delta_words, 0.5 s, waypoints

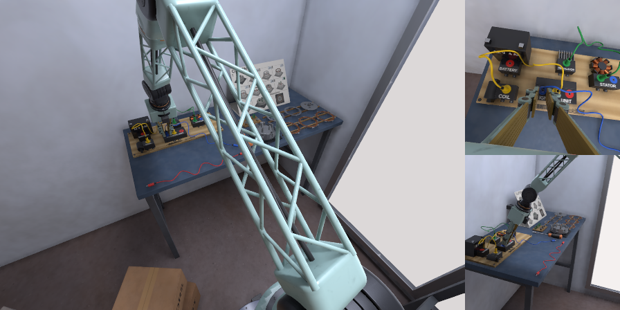R -360 665 901, -18 91 36, 89 -1 45, 21. Base. Camera 744, 0 68 73, 100 0 0

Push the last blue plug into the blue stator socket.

R right 25 up 50 near 13 tipnear 4 ccw 3 tipright 6 close 1 B500500500
